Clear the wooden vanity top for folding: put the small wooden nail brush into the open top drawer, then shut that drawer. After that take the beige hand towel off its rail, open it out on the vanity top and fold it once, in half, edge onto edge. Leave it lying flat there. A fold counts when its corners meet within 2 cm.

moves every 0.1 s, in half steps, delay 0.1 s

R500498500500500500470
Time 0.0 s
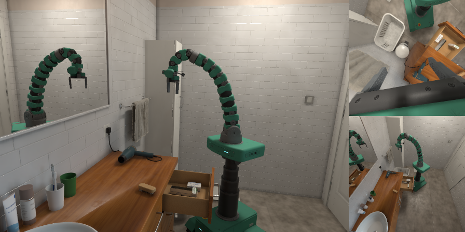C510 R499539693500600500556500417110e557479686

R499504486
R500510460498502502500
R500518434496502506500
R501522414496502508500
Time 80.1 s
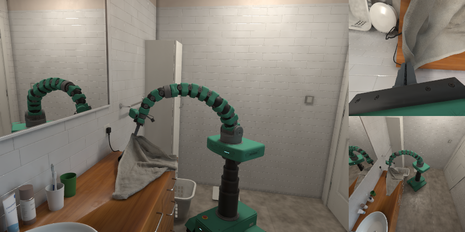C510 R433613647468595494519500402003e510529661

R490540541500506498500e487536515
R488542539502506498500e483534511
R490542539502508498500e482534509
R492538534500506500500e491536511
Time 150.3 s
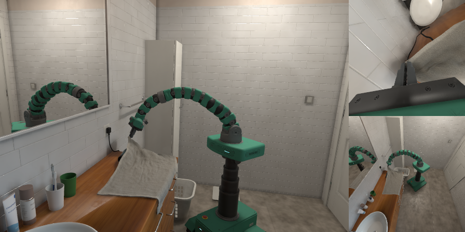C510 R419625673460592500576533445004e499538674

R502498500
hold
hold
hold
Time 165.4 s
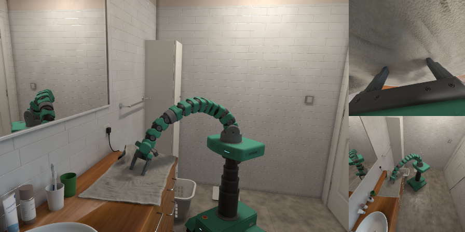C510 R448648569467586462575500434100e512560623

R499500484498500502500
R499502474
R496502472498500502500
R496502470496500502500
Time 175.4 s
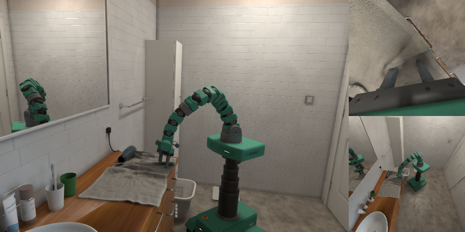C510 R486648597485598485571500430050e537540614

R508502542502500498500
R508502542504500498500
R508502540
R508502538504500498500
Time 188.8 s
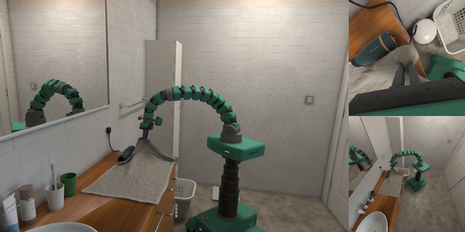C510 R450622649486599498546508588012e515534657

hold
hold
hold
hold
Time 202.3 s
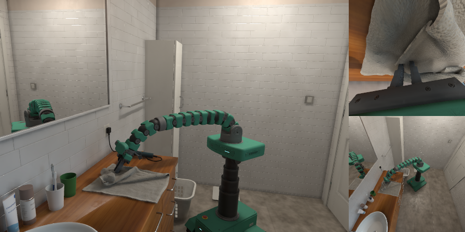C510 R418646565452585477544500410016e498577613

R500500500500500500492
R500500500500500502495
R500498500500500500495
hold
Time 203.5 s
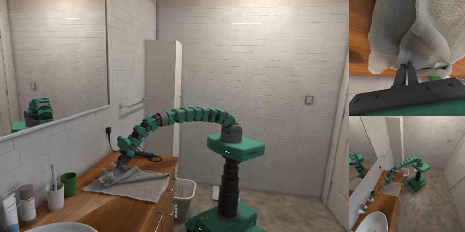C510 R424637563452585476545500411007e503565612

R543464480500494500500
R531476488500496498500
R516486493
R506494498500498500500
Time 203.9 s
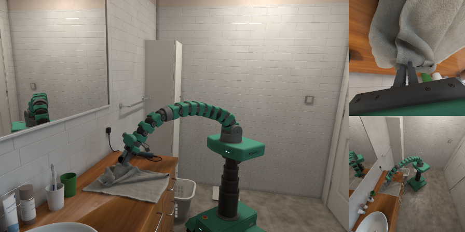C510 R430632560453585475547500412007e507557610

hold
hold
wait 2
R500498502
hold
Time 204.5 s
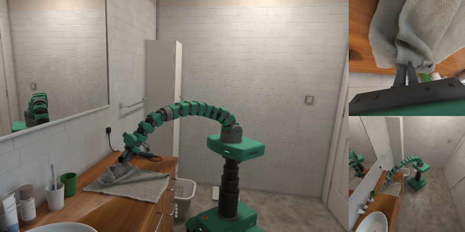C510 R430632560453585475548500412007e507557610

hold
hold
R484508509500502500500
R469518516500504500500
R459526520500506500500
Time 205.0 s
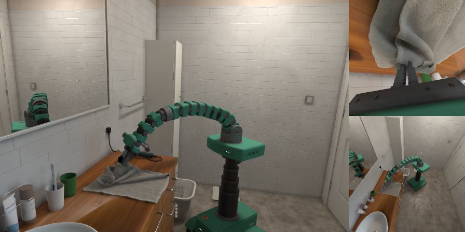C510 R429633560453585475548500412007e506559610

R459524522500506502500
R463528518500504502500
R475530513500504502500
R483526511
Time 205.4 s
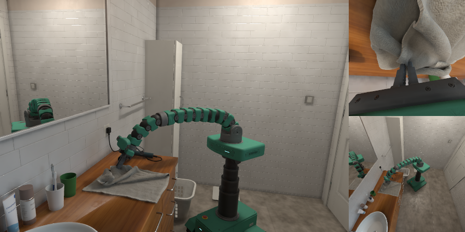C510 R419640565452585477544500410007e499572613

R489526511500500500529
R494514506500500500500
R498504502
hold
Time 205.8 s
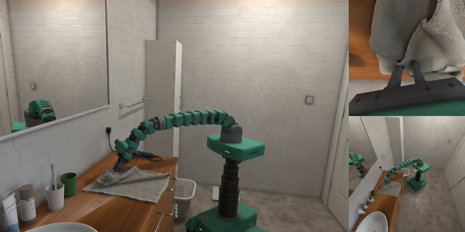C510 R417644566452585477543500410036e498576614

R502500498
R504480500
R506458500
R512440499500498500500
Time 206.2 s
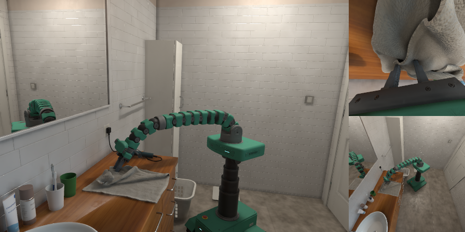C510 R417642566452585477543500410036e498572614

R522438501502496498509
R546446501506490492500
R568450500507484490500
R588462501509478485500
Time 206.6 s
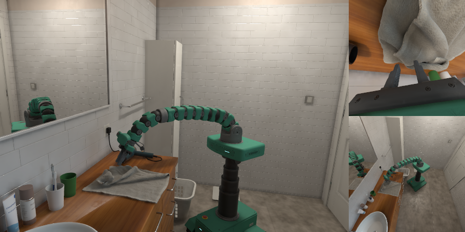C510 R424630567456587477548501412045e503557615

R594468499509476483500
R580480502507480486500
R558484501505486490500
R530490498504492494500
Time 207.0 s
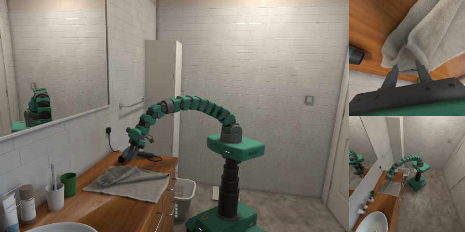C510 R442625567468592476561501421045e511545615

hold
R502498500
R502498500500500498500
R502496500500500498515
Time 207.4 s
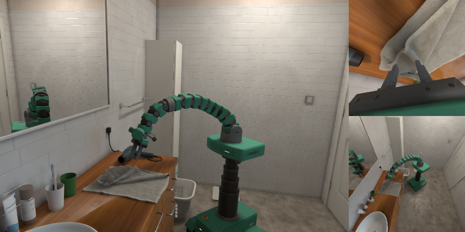C510 R445625567470593477563501422045e511544615

R500500500504494500500
R502506498506486500500
R502512496510480499500
R500516496512476501500
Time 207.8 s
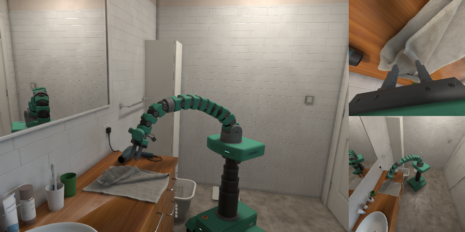C510 R445626566473594478568503427045e509547614

R500520496512472501500
R500520498514472499500
R502518496514472499500
R502520494514472499500e482554493
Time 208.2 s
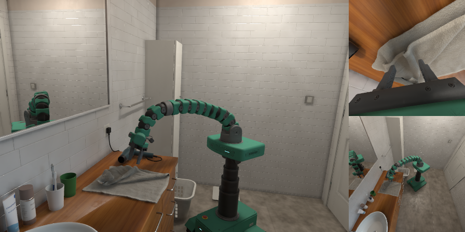C510 R444631565476596483582510443060e506556613

R500524498512476499500e482554493
R498526498508482500500e490544495
R500530498504490500500e492536494
R502534500502496500500e498528498
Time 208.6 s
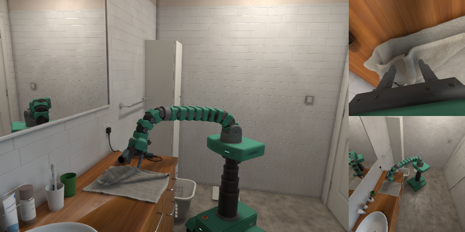C510 R444636564479597486590513458060e503564612

R502538502
R502532502
R502518500
R502502500500500502500
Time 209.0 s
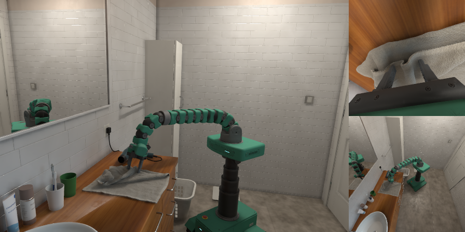C510 R444645564480597487590513459060e503570611

hold
R500496500500500500460
R500496500500500500460
R502496500500500500460
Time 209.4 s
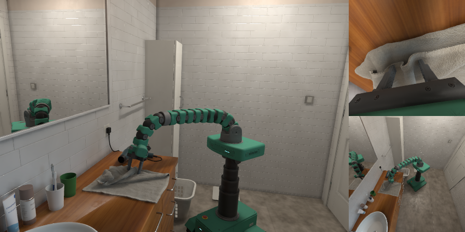C510 R444645564480597487590514459050e503570611

R502496500500500500466
hold
hold
hold
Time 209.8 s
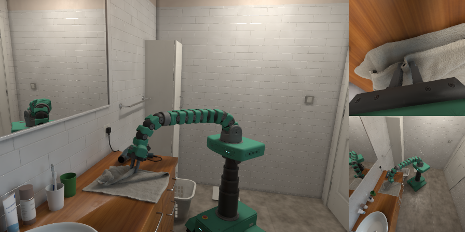C510 R444645564480597487590514460005e503570611

hold
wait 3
R506484496496506500500
R509470489494514500500
R513462485492516500500
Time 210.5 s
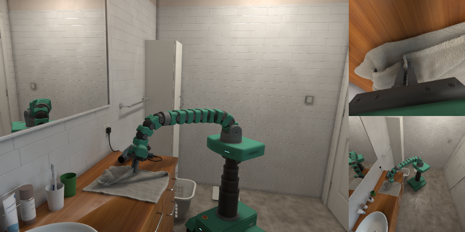C510 R445643564479597486589513456005e504567611

R515464481492518500500
R517468479494522498500
R519474475494524496500
R519478473492524496500
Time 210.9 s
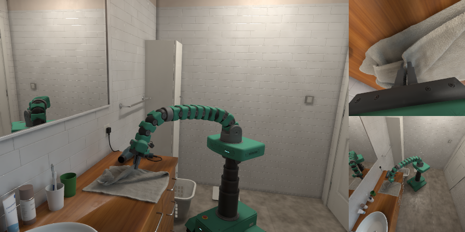C510 R448636559477596485581510442005e507560608

R518478471492522496500
R518480469492522496500
R520480469492524496500
R524482467494524496500
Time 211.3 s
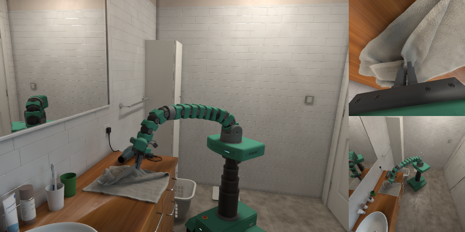C510 R452633552478596483570503429005e511557603

R524486467494524496500
R524490467492524496500
R526490467492524494500
R528494464494522494500
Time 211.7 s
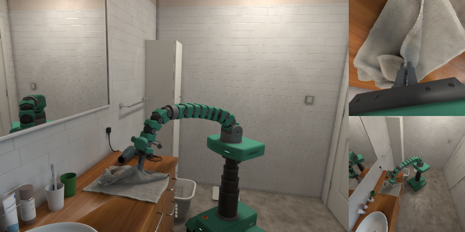C510 R457631546477596482557498418005e514556599

R530496462494522494500
R532496462494524494500
R532498464494524494500
R534504468492522494500
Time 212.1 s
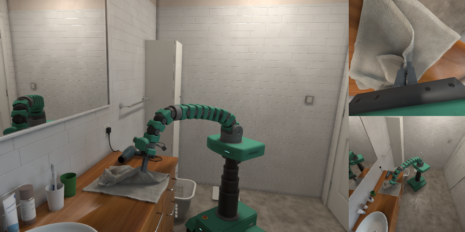C510 R464630536478596481540491409005e519557592

R536510470494522494500
R543514474494522494500
R547522475496520492500
R549524483496518492500
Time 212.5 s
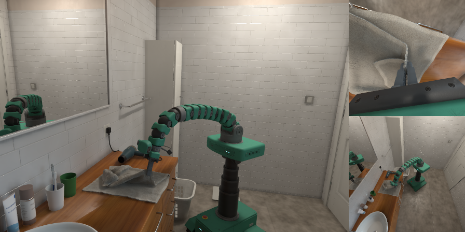C510 R472634530479596480523485404005e524556587

R549530485496516494500
R542524496498514496500
R532522502500510496500
R527518509500506496500
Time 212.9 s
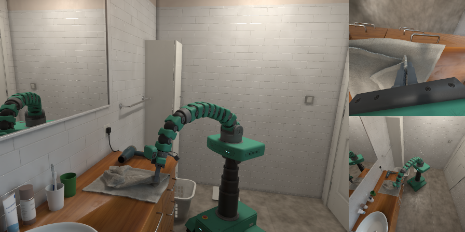C510 R481640527481596480511482402005e529555584

R521516511500504496500
R510506507
R504500504502502498500
hold
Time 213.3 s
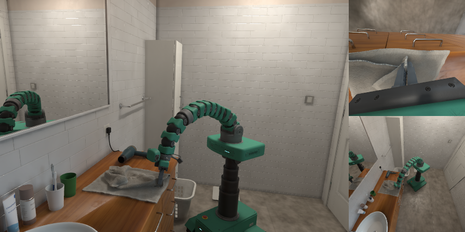C510 R485643529482596480509482402005e530554584

hold
hold
hold
hold
R500474502
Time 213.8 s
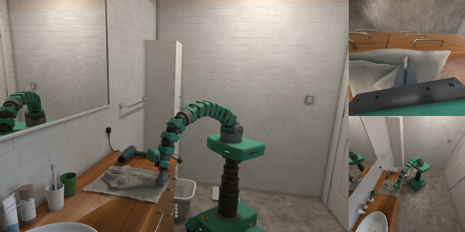C510 R485643529483597481508482402005e530555584

R500454504
R500440508
R501440512
R503442522502498500500
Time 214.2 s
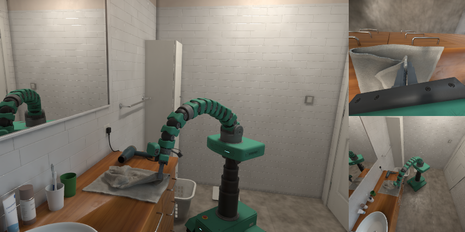C510 R484634530483597481508482402005e531549586

R506450534504496500500
R510470543504496500500
R515496547504496498500
R516520529504498498500
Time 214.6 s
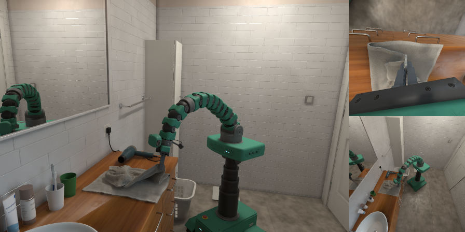C510 R486626538483597482511484402005e534539590

R515540513
R510546495
R505538490
R503532482500500500500
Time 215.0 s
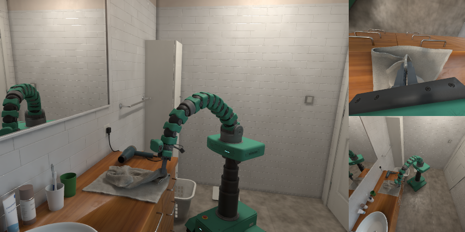C510 R489636540484597484511485402005e534543589

R501528478
R501530478
R501528482
R501514490
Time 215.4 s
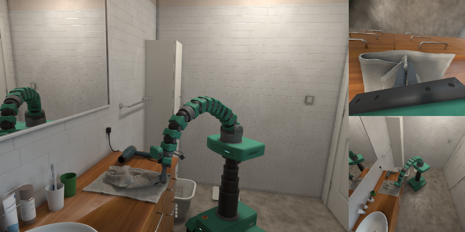C510 R489642535485597484511486402005e533548587

hold
hold
hold
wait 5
R502476506500500498500
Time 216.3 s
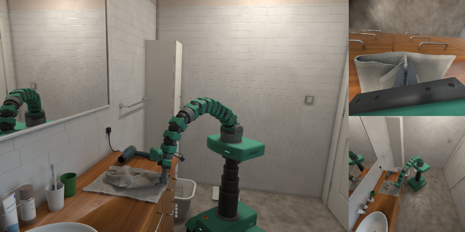C510 R489643534484597484511485402005e533550586

R503450512
R503428518
R505422524504500498500
R508422534
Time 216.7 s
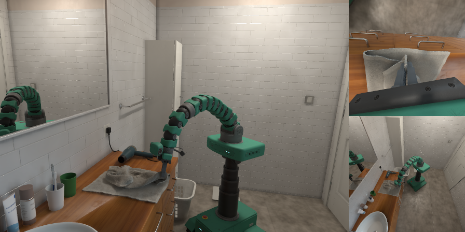C510 R489632537485597483511485402005e535540589

R508422540504498498500
R511430551506498498500
R513438559506498498500
R518446569506496498500
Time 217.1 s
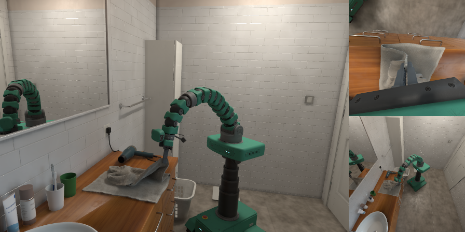C510 R491617547486598486512487402005e539526597

R520456575508496496500
R518464579508496496500
R519478583510496495500
R519484583508496496500
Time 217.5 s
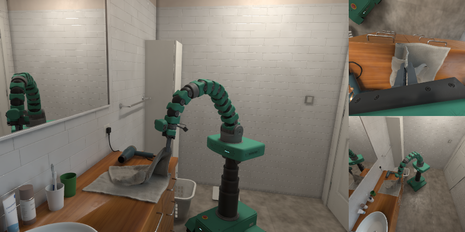C510 R495608564489599489515491402005e543515607

R521498587508494496500
R519506587508494496500
R519514585508496496500
R514522581506496498500
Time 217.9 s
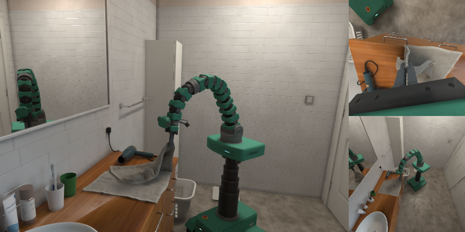C510 R499609582492599493519494402005e545510617

R516526579506496498500
R514528569506496498500
R511534559506496496500
R511538549
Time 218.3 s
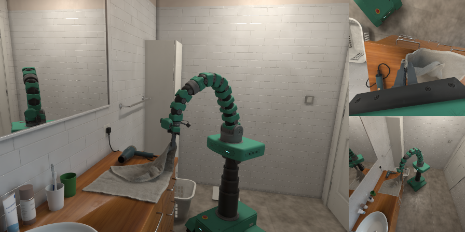C510 R502615598494600496521497402005e544511625

R510542545504498498500
R508538540504496498500
R506530530
R505516518
